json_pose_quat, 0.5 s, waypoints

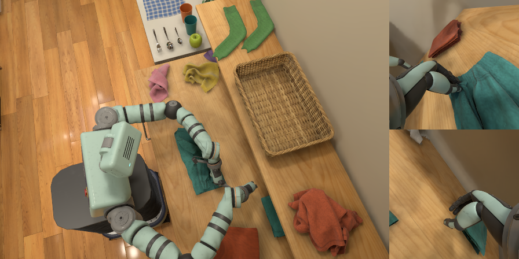R 651 -238 893, 0 0 -100, 98 21 0, 20, tips 13 23 104, 18 55 105, 3 56 105. L 541 -149 831, -1 0 -100, -10 99 0, 0, tips 11 -33 105, 19 -42 106, 4 -44 105. Base. Camera 414 -392 2130, 8 37 -93, 96 -28 -4
{"right": {"position": [0.651, -0.238, 0.893], "rotation": [0.002, -0.629, -0.778, 0.000], "gripper": 0.020, "thumb": [0.013, 0.023, 0.104], "index": [0.018, 0.055, 0.105], "middle": [0.003, 0.056, 0.105]}, "left": {"position": [0.541, -0.149, 0.831], "rotation": [0.006, 0.052, -0.999, -0.001], "gripper": 0.000, "thumb": [0.011, -0.033, 0.105], "index": [0.019, -0.042, 0.106], "middle": [0.004, -0.044, 0.105]}, "base": [0.000, 0.000, 0.000]}

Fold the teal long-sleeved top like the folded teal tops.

{"right": {"middle": [0.004, 0.056, 0.105]}, "left": {"position": [0.541, -0.151, 0.831], "gripper": 0.035, "thumb": [0.013, -0.016, 0.104], "index": [0.018, -0.063, 0.105], "middle": [0.004, -0.063, 0.105]}}
